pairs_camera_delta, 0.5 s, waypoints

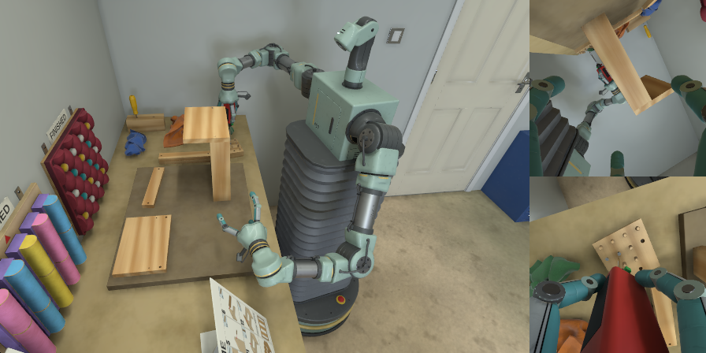R -169 -283 1480, -3 77 63, -58 50 -64, 38, tips 0 -23 146, 27 15 146, -24 13 146. L -76 118 1010, -37 -57 73, -93 18 -33, 128, tips 0 72 146, 62 -36 147, -62 -37 147. Base. Camera 900, 6 -78 -63

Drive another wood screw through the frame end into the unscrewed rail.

R: position x=+0 y=+7 z=+5 rotation rx=+0.0 ry=-0.1 rz=+0.2 grip=-15 thumb thumb_x=+0 thumb_y=+37 thumb_z=-24 index index_x=-45 index_y=-26 index_z=-36 middle middle_x=+43 middle_y=-24 middle_z=-35 | L: position x=+1 y=+0 z=-1 rotation rx=+0.4 ry=+0.0 rz=+0.0 grip=+1 index index_x=+1 index_y=-1 index_z=+0 middle middle_x=+0 middle_y=+0 middle_z=+0 | base forward=+0 left=+0 turn_left=+0.0
